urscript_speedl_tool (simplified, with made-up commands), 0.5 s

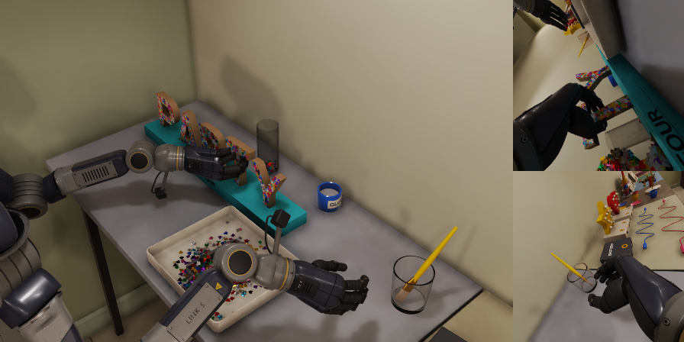R 159 807 756, 64 47 61, 68 4 -73, 32, tips 15 23 124, 21 71 125, 4 70 125, -12 71 122, -28 73 109. L -65 822 1156, 76 17 63, -64 3 77, 18, tips 15 -31 124, 24 -63 125, 6 -64 125, -10 -43 55, -22 -42 51. Base. Camera 926, -1 59 80, 100 2 0

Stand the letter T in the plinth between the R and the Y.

right: speedl(in_tool([0.000, 0.000, 0.000, 0.00, 0.00, 0.00]), a=5)
right: rq_move(168)
right: set_thumb([0.000, 0.000, 0.000])
right: set_index([0.000, 0.000, 0.000])
right: set_middle([0.000, 0.000, 0.000])
right: set_ring([0.000, 0.000, 0.000])
right: set_little([0.000, 0.000, 0.000])
left: speedl(in_tool([0.023, -0.003, 0.001, 0.00, -0.03, 0.02]), a=5)
left: rq_move(247)
left: set_thumb([0.000, 0.000, 0.000])
left: set_index([0.000, 0.000, 0.000])
left: set_middle([0.000, 0.000, 0.000])
left: set_ring([0.000, 0.000, 0.000])
left: set_little([0.000, 0.000, 0.000])
set_base([0.000, 0.000, 0.000])
